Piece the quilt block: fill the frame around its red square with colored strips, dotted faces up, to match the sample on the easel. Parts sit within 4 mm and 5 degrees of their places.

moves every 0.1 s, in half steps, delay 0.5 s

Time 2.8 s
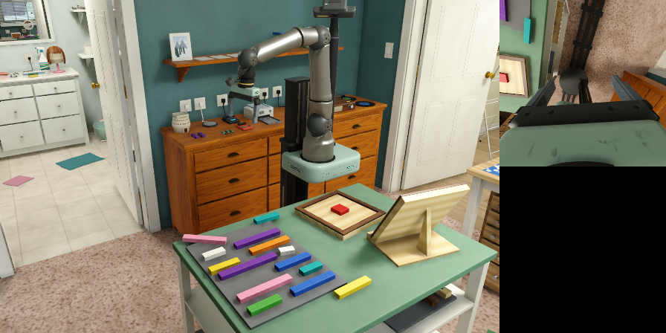C523 R487615637489599498420493560110e566544690

hold
B500498500
B500494500
B500489500
B500483500
B500476500
B500471500
B500466500
B500461500
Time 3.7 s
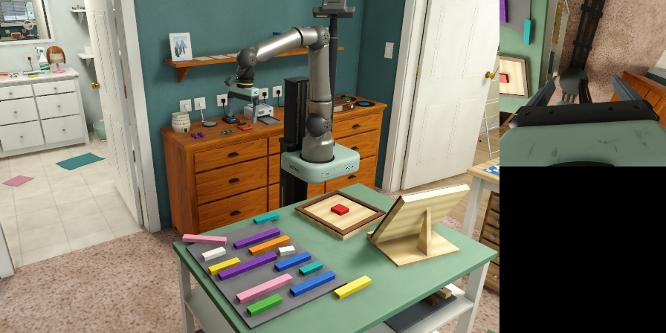C523 R485615636489599498420492560110e565544689

B500456500
B500452500
B500448500
B500444500
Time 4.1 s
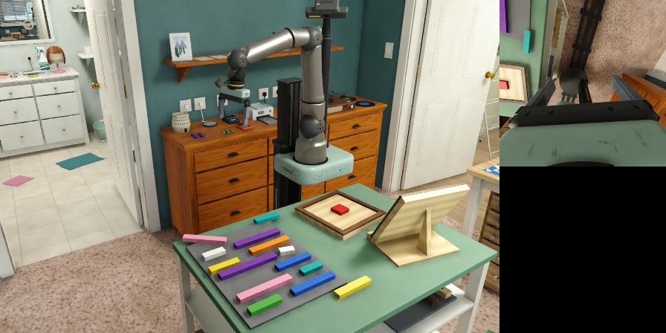C523 R476615630489599498420493560110e557544684

B499440500
B499437500
B500435500
B500433500
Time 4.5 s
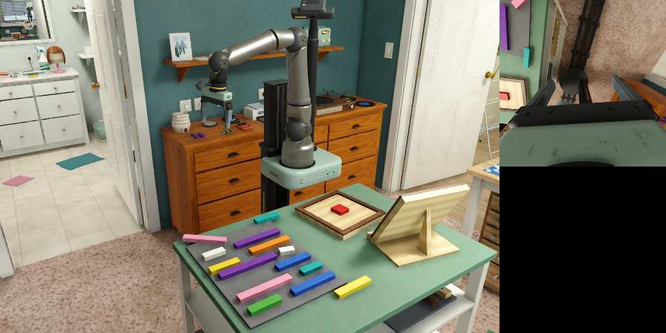C523 R459615620489599498420492560110e540544674

B500431500
B500429500
B500428500
B500428500
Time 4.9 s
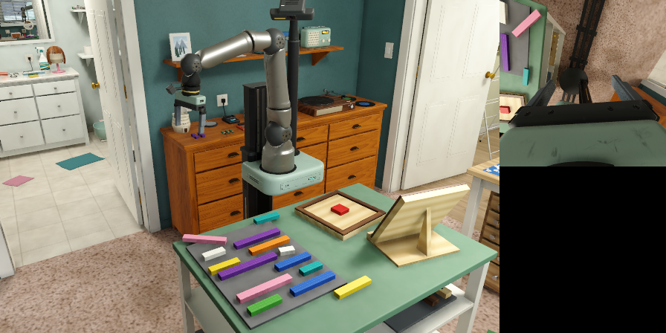C523 R435615606489599498420493560110e517544660

B500428500
B500429500
B499430500
B499432500
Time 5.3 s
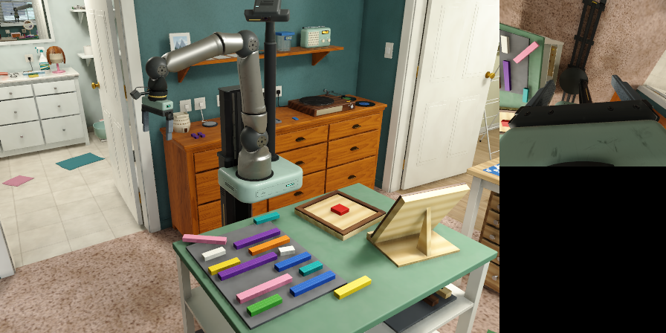C523 R409615589489599498420493560110e491544644

B501433500
B500435500
B499438500
B500442500
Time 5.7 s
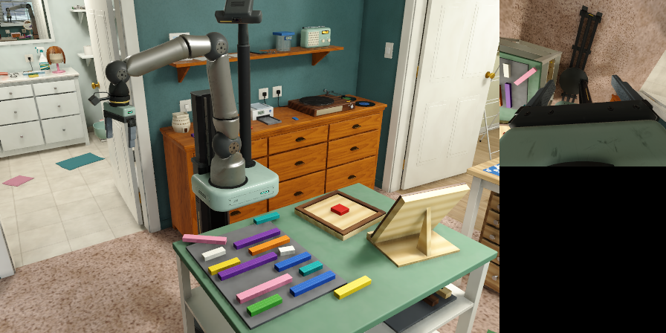C523 R381615572489599498420493560110e464544627

B500446500
B500449500
B500453500
B500458500
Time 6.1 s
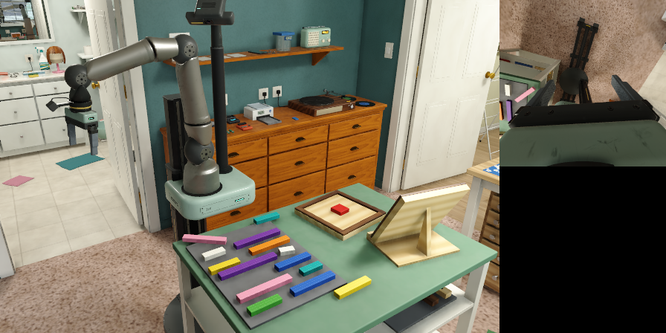C523 R356615557489599498420493560110e438544612

B500463500
B500468500
B500474500
B500479500
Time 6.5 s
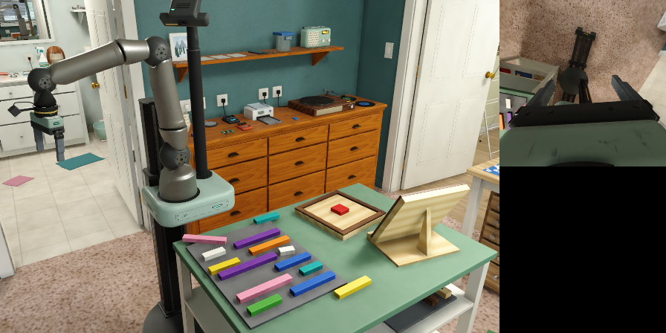C523 R335615545489599498420493560110e417544599

B500485500
B500490500
hold
hold
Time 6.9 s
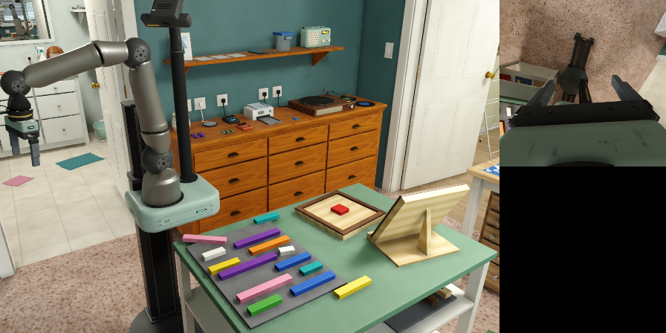C523 R322615536489599498420493560110e402544590

hold
hold
hold
R509508484499494498497
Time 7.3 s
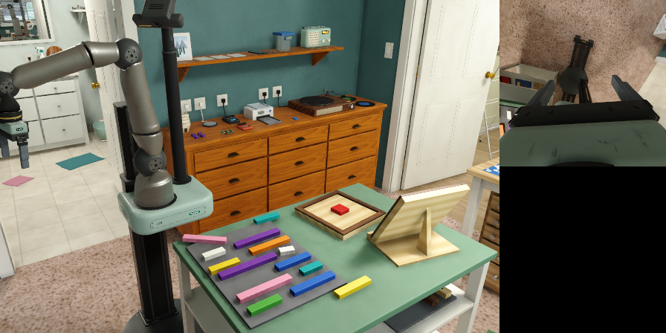C523 R317615533489599498420493560110e396544586

R519518467500486496494
R532528449502480495500
R543536436499474494500
R554542428498468492500
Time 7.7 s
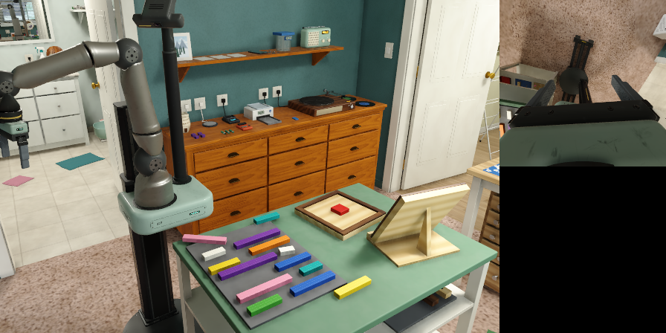C523 R317615533489599498420493560110e396544586

R563544423499466489495
R569546425498466488500
R572546427496464488497
R578544433496464488500
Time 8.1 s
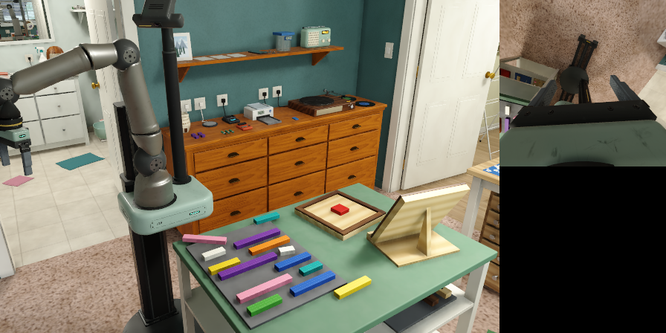C523 R324621523494600497412496548104e394544583

R581542436496466488497
R586542440494466489500
R589540446494466489500
R593538450493466488500e487508475
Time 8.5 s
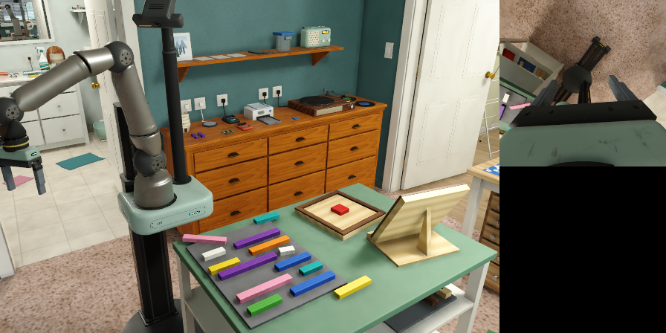C523 R336630508502600496403503526096e391545578

R594538454493466488495
R596538462492466486500
R601536464492466486497
R602534470492468486500
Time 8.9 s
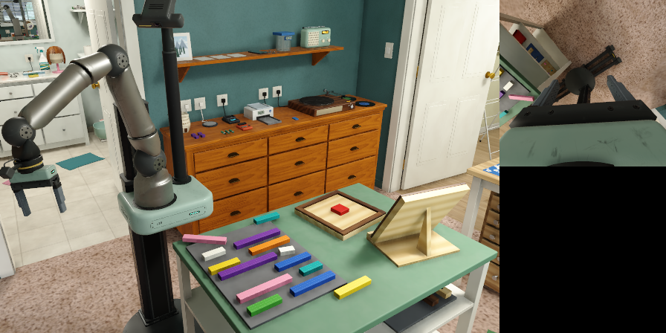C523 R355639494512599494401511499093e389547572

R602532475492468486497
R605530480491468487500
R607528484491468487500
R606526491492468486500e493514470
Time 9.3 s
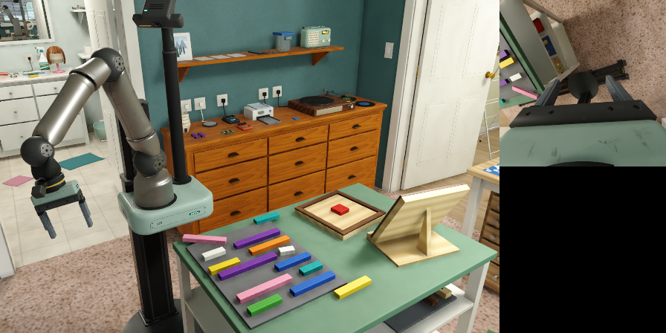C523 R377648485523597494406520472085e386549566

R606526495491468484495e490514469
R606524500489470483500e495514469
R609522505490470485497e497514470
R609520509490470485500
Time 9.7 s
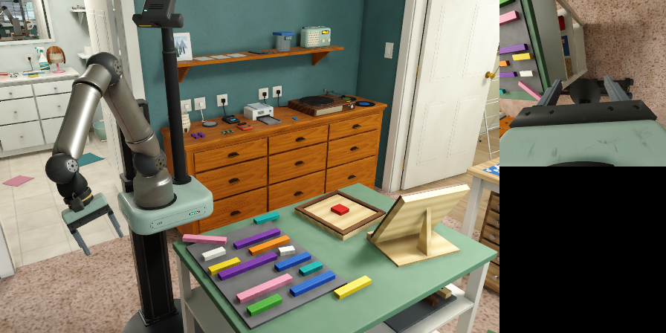C523 R400655479534594496419527448082e386551559

R609518512489472483497
R608516519489472483500
R606514525489472483497
R606512529487472484500e497522465
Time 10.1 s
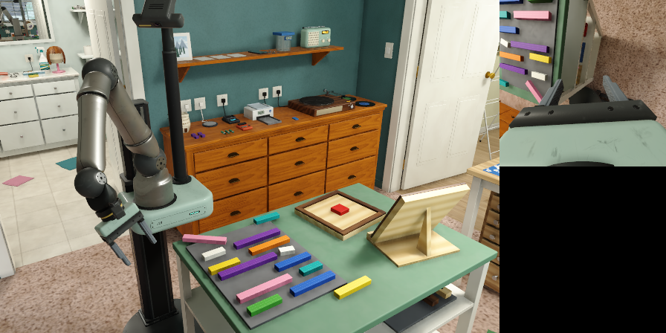C523 R424661479545589499437530428074e385554551

R604510533487474484500e496526463
R602506538489474483500
R601504544487474484495
R598502547487476484500
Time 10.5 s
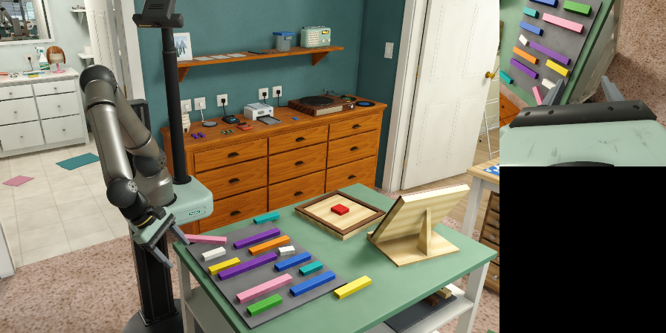C523 R449665482555584503459530414068e386558544

R595500551487476484497
R594500556487476484500e509530461
R592498562485476485500e511532460
R588500566485476485500e519532463
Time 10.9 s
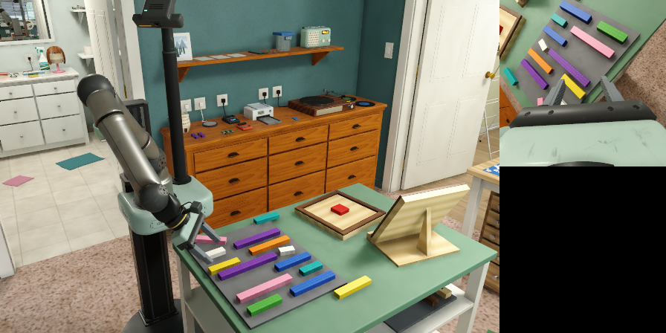C523 R472667490563577508482525405063e386563536

R582506569485478485500
R568512563487482489500
R552514554489484492500
R535512540493488495500
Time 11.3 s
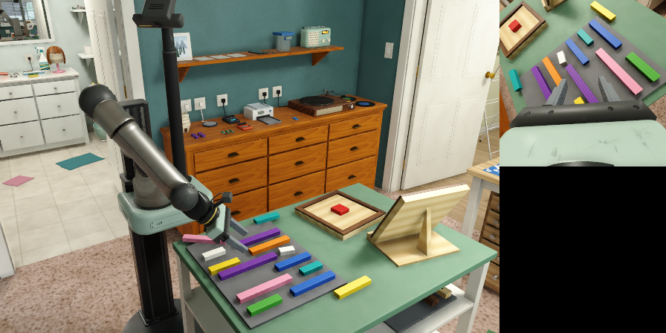C523 R493667502570570513503516401060e389569528

R521510527495492496500
R512506514496496497500
R506502506
R502500504
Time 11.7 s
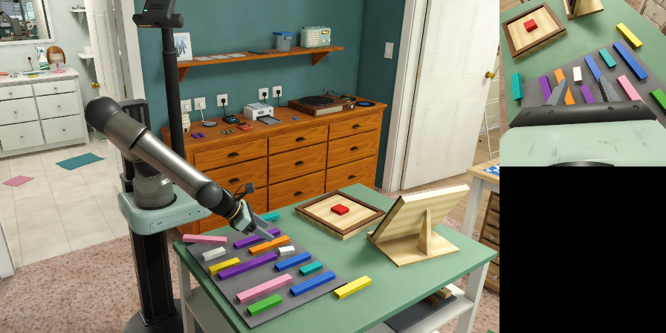C523 R510669517574566517519504402060e395575520

hold
hold
hold
hold
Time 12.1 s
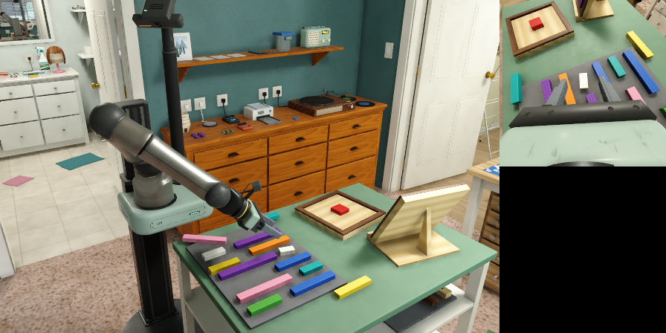C523 R515671522574564519525500403060e399579517

R507514501500500500486
R515530503
R525546505
R531556506
R531554506498500501500
R523546506
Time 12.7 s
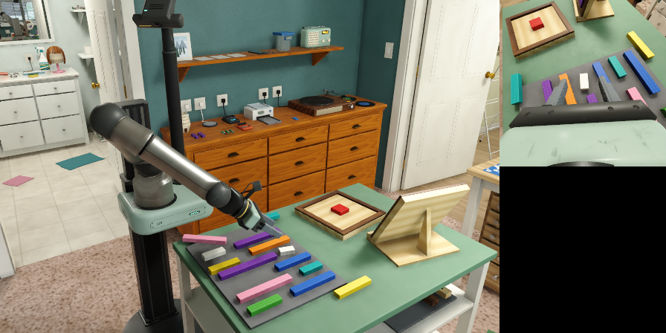C523 R515671522574564519525500403060e399579517

R516534505
R511524503500500500490
R508512502
hold
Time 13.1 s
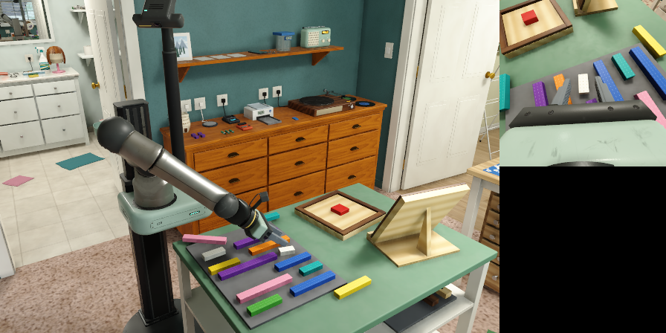C523 R521682523574564519525500403046e405587511

R500502500
R500500500500500500476
R500500500
hold
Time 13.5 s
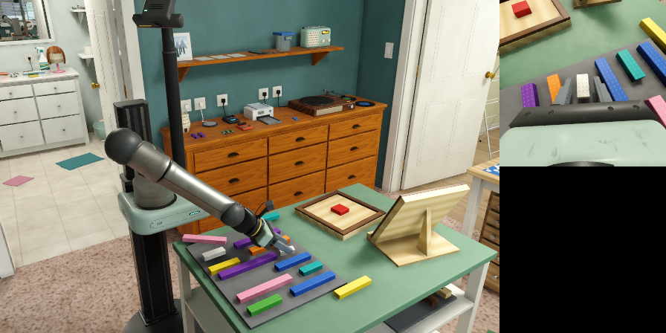C523 R524688524574565519525500403036e410594507

hold
hold
hold
R500482500
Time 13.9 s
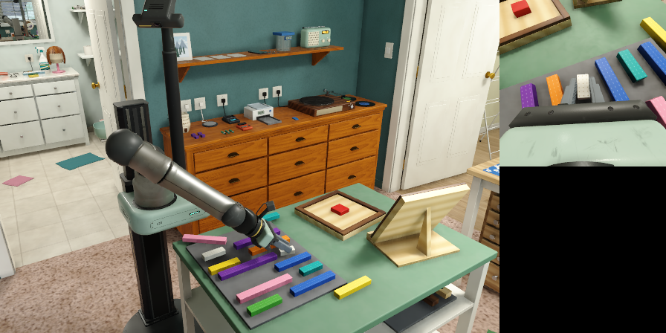C523 R525689524574565519525500403023e411595507

R503462501
R513444511500498500500
R527436524500494500500
R548446542500490500500
R568462559500486500500
R577478568500484500500
R578486569500484500500
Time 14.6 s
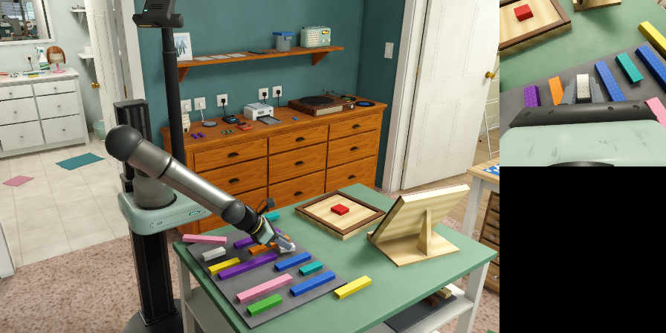C523 R525685524574565519525500403023e410591509

R578490569500484500500
R579492571500482500500e578510526
R579494571499484498500
R578498569499484498500
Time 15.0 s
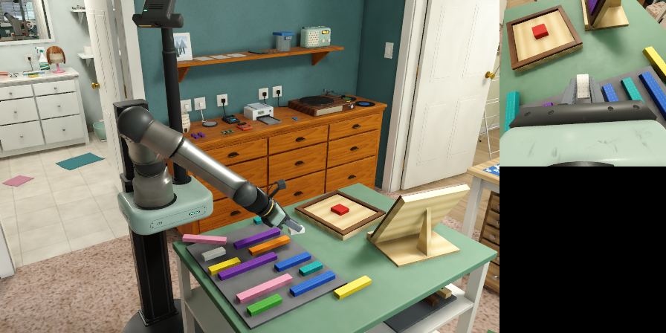C523 R535673533572565524532500405023e420581517

R578498569500484500500
R578500569500484500500
R578504569500484500500
R577508568500486500500
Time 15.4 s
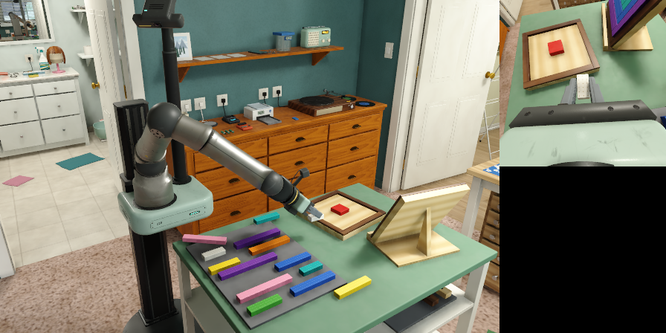C523 R553670549568565534544500410023e438581524

R562518556500492500500
R544528540
R524532519
R508528507
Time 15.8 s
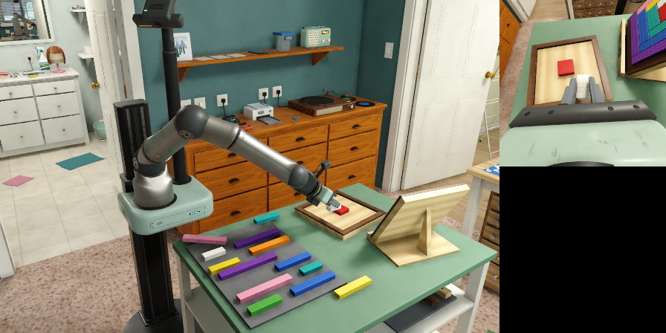C523 R570670565563565542555500417023e456585532

R503518501
R500510500
hold
hold
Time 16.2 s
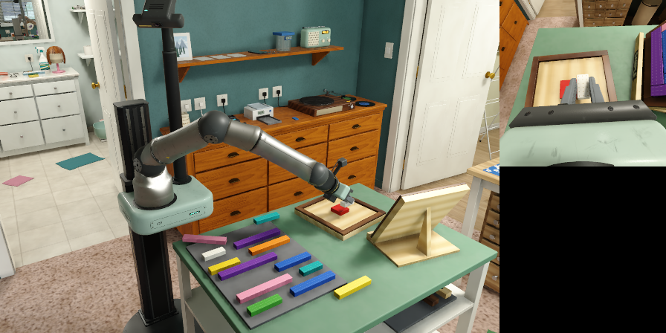C523 R584674577560565547561500421023e470593541

hold
hold
hold
R500502500
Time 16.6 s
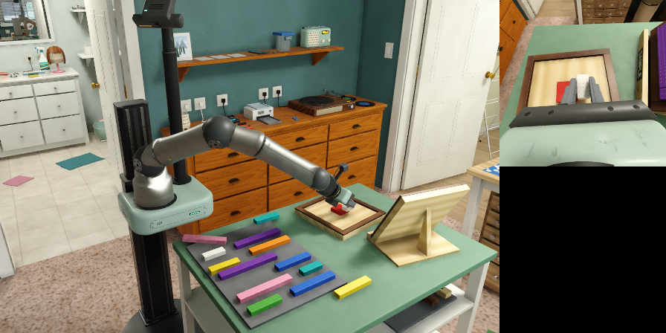C523 R585679578560565546561500421023e472596541

R501506502500498500500
R500510504
R499512503
R500512500
R500512500
R500510500
R498508501
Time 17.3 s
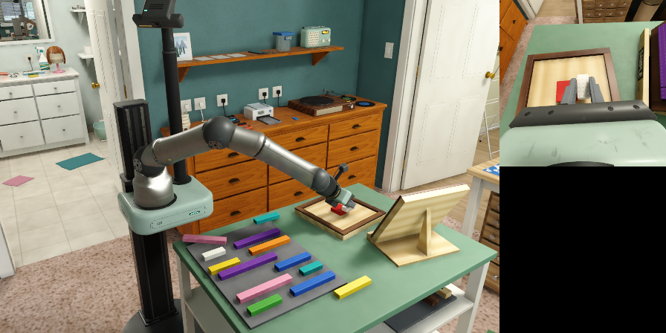C523 R585679578560565547561500421023e472597541

R500508500
R501508502
R500508500
R500506500
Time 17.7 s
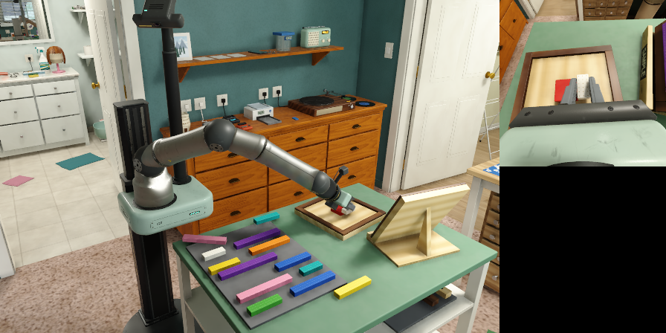C523 R585682579560565547562500421023e473598540

R500502500500500500517
hold
hold
hold
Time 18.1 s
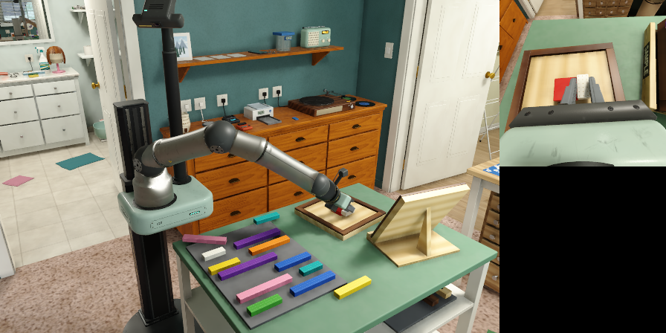C523 R585684579560565547562500421023e473600540

hold
hold
R494484497
R483466489
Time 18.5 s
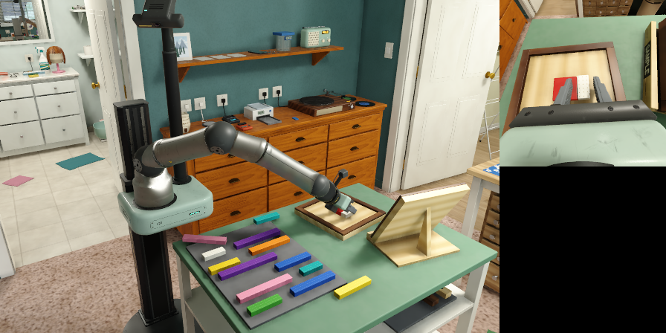C523 R585685579560565547562500421040e473600540

R463458477
R440462469
R419472459500502500500e427462453
R407482454
R404488452500502500500
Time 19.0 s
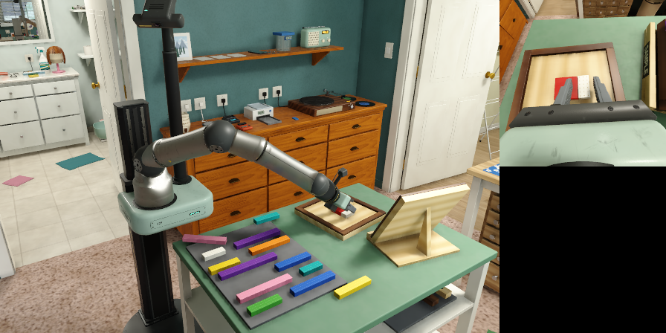C523 R584682578560565547562500421040e473599540

R403490454500502500503
R403494454501502502500
R404496452501502502500
R402496453501502502500
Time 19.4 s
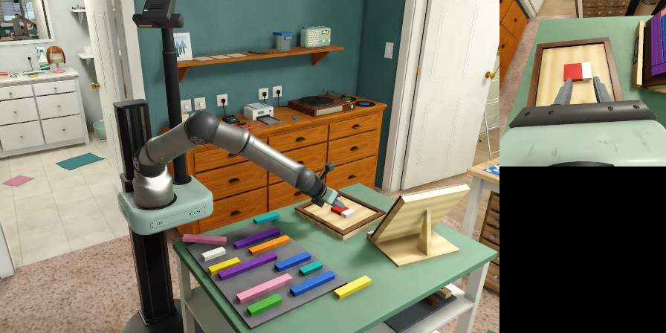C523 R569675570561565546561500420040e460590533

R402496453498502501500
R402498453498502501500
R402500453501502502500e403492484
R402500453501502502500
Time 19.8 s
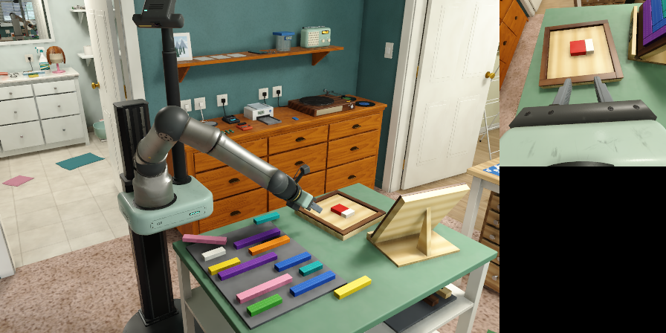C523 R548673560562565544559500419043e441583524

R402502453501502502500
R403502454500502500500
R404502452500502500503
R402504453501502502500
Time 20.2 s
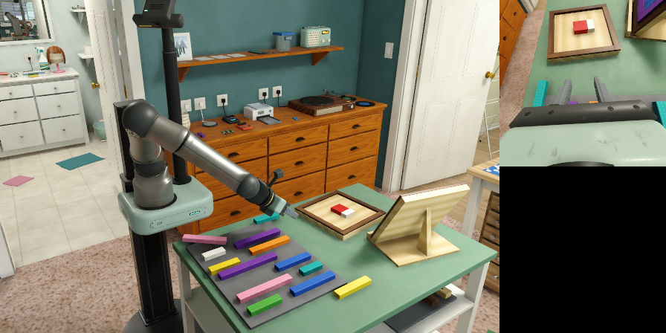C523 R526672549562566542557499418043e420579519

R403504454501502502500
R402506453501502502500e421498522
R404508452498504501500e425500525
R404510452e431500528
